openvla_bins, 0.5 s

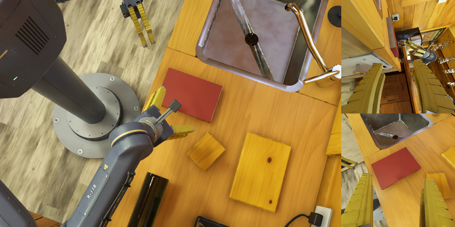R 12 -7 904, 43 -32 84, 59 81 0, 110. L -79 -254 1038, 35 92 -19, -7 -17 -98, 71. Camera 1002, 2 -18 -98

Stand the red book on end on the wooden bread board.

173 82 178 101 133 138 255 121 130 136 125 113 127 162
